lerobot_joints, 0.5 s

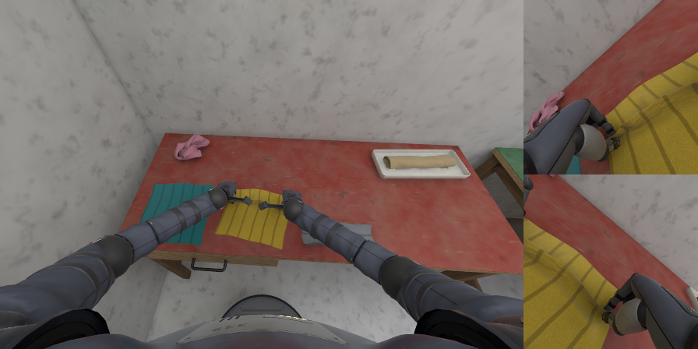R joints 22 17 -57 73 -8 -54 68, 522 -98 815, 1 0 -100, 99 -11 1, 0, tips 15 38 124, 17 51 125, 7 45 63, -10 43 56, -22 42 51. L joints 31 21 -65 66 6 -40 57, 560 122 815, 2 0 -100, -99 11 -2, 0, tips 16 -37 124, 17 -51 125, 6 -45 63, -10 -43 56, -22 -41 51. Torso joints 904. Base. Head 0 54. Camera 122 0 1607, 58 0 -81, 0 -100 0
{"right_j1.pos": 22.2, "right_j2.pos": 16.6, "right_j3.pos": -57.0, "right_j4.pos": 72.5, "right_j5.pos": -7.5, "right_j6.pos": -53.7, "right_j7.pos": 68.1, "right_grip.pos": 0, "right_thumb_x.pos": 14.9, "right_thumb_y.pos": 38.3, "right_thumb_z.pos": 124.1, "right_index_x.pos": 16.7, "right_index_y.pos": 50.9, "right_index_z.pos": 125.3, "right_middle_x.pos": 6.5, "right_middle_y.pos": 45.1, "right_middle_z.pos": 62.6, "right_ring_x.pos": -10.4, "right_ring_y.pos": 43.3, "right_ring_z.pos": 55.7, "right_little_x.pos": -21.9, "right_little_y.pos": 42.1, "right_little_z.pos": 51.0, "left_j1.pos": 30.8, "left_j2.pos": 21.3, "left_j3.pos": -64.7, "left_j4.pos": 66.0, "left_j5.pos": 5.9, "left_j6.pos": -40.3, "left_j7.pos": 57.3, "left_grip.pos": 0, "left_thumb_x.pos": 15.6, "left_thumb_y.pos": -37.1, "left_thumb_z.pos": 124.2, "left_index_x.pos": 16.8, "left_index_y.pos": -51.1, "left_index_z.pos": 125.4, "left_middle_x.pos": 6.4, "left_middle_y.pos": -44.9, "left_middle_z.pos": 62.7, "left_ring_x.pos": -9.9, "left_ring_y.pos": -42.6, "left_ring_z.pos": 56.1, "left_little_x.pos": -21.7, "left_little_y.pos": -41.4, "left_little_z.pos": 50.8, "t1.pos": 904.4, "forward.pos": 0.0, "left.pos": 0.0, "turn_left.pos": 0.0, "pan.pos": 0.0, "tilt.pos": 54.3}

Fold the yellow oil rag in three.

{"right_j1.pos": 20.7, "right_j2.pos": 17.1, "right_j3.pos": -55.6, "right_j4.pos": 79.4, "right_j5.pos": -8.9, "right_j6.pos": -61.4, "right_j7.pos": 69.5, "right_grip.pos": 0, "right_thumb_x.pos": 20.5, "right_thumb_y.pos": 74.6, "right_thumb_z.pos": 104.6, "right_index_x.pos": 24.7, "right_index_y.pos": 15.7, "right_index_z.pos": 103.4, "right_middle_x.pos": 6.5, "right_middle_y.pos": 44.9, "right_middle_z.pos": 63.2, "right_ring_x.pos": -10.6, "right_ring_y.pos": 43.6, "right_ring_z.pos": 55.4, "right_little_x.pos": -21.4, "right_little_y.pos": 42.1, "right_little_z.pos": 51.0, "left_j1.pos": 31.2, "left_j2.pos": 25.0, "left_j3.pos": -65.8, "left_j4.pos": 72.3, "left_j5.pos": 9.5, "left_j6.pos": -42.0, "left_j7.pos": 53.6, "left_grip.pos": 0, "left_thumb_x.pos": 20.6, "left_thumb_y.pos": -74.2, "left_thumb_z.pos": 105.2, "left_index_x.pos": 24.8, "left_index_y.pos": -15.1, "left_index_z.pos": 103.4, "left_middle_x.pos": 6.5, "left_middle_y.pos": -44.6, "left_middle_z.pos": 63.3, "left_ring_x.pos": -10.0, "left_ring_y.pos": -42.8, "left_ring_z.pos": 56.0, "left_little_x.pos": -21.3, "left_little_y.pos": -41.4, "left_little_z.pos": 50.7, "t1.pos": 904.4, "forward.pos": 0.0, "left.pos": 0.0, "turn_left.pos": 0.0, "pan.pos": -0.1, "tilt.pos": 54.3}
